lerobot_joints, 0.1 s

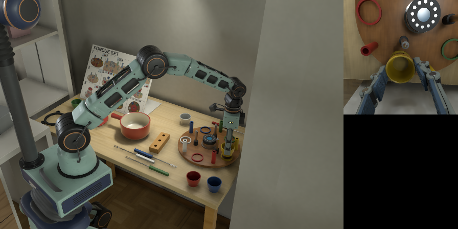R joints 26 48 -4 73 3 59 29, 570 -284 81, 1 -1 -100, 85 53 0, 55. Torso joints 276. Base. Camera -423 -888 997, 61 57 -56, 69 -72 1
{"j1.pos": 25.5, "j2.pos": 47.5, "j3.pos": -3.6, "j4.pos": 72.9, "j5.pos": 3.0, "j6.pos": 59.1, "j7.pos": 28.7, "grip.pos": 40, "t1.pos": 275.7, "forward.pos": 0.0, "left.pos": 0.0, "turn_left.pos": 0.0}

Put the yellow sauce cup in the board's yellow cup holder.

{"j1.pos": 24.5, "j2.pos": 47.0, "j3.pos": -4.3, "j4.pos": 74.4, "j5.pos": 2.3, "j6.pos": 57.2, "j7.pos": 29.6, "grip.pos": 33, "t1.pos": 275.7, "forward.pos": 0.0, "left.pos": -0.1, "turn_left.pos": 0.0}
